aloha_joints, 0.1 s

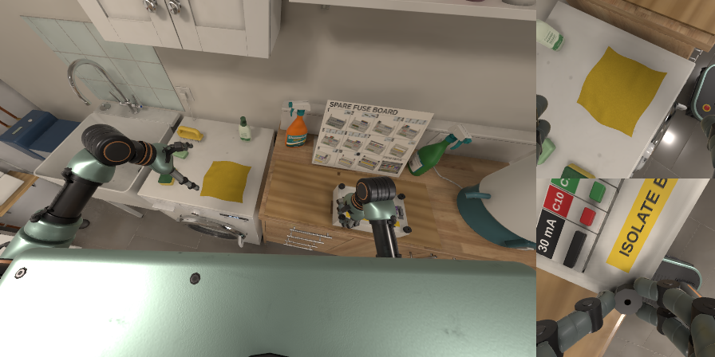R joints -14 13 124 13 -109 168, 332 -275 97, 0 0 -100, -94 -34 0, 15, tips 0 -17 145, 12 15 146, -12 15 146. L joints -3 51 130 61 -84 49, 439 270 257, 35 -32 -88, -92 -32 -25, 126, tips 0 75 145, 12 -74 147, -12 -74 147. Torso joints 926. Base. Camera 118 3 760, 49 1 -87, 3 -100 0
[-0.048, 0.888, 2.276, 1.071, -1.462, 0.862, 1.00, 0.000, 0.075, 0.145, 0.012, -0.074, 0.147, -0.012, -0.074, 0.147, -0.244, 0.226, 2.168, 0.233, -1.903, 2.934, 0.12, 0.000, -0.017, 0.145, 0.012, 0.015, 0.146, -0.012, 0.015, 0.146, 0.926, 0.000, 0.000, 0.000]

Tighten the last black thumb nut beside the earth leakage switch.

[-0.048, 0.888, 2.276, 1.071, -1.462, 0.862, 1.00, 0.000, 0.075, 0.145, 0.012, -0.074, 0.147, -0.012, -0.074, 0.147, -0.243, 0.222, 2.168, 0.229, -1.906, 2.914, 0.00, 0.000, -0.010, 0.142, 0.012, 0.011, 0.145, -0.012, 0.010, 0.145, 0.926, 0.000, 0.000, 0.000]
